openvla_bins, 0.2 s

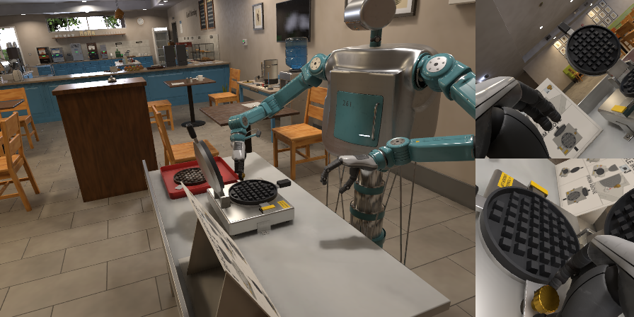R 14 67 1360, 6 93 36, -15 37 -92, 20, tips 15 22 124, 15 70 125, 7 44 70. L 304 83 1035, -52 82 26, 85 46 25, 58, tips 15 -10 124, 21 -83 125, 4 -83 126. Base. Camera 652, -6 -93 -35

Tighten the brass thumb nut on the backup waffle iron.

128 128 128 124 56 100 52 128 128 128 128 128 128 128 128 128 128 128 128 128 128 128 153 128 128 128 128 128 128 128 128 128 128 128 128
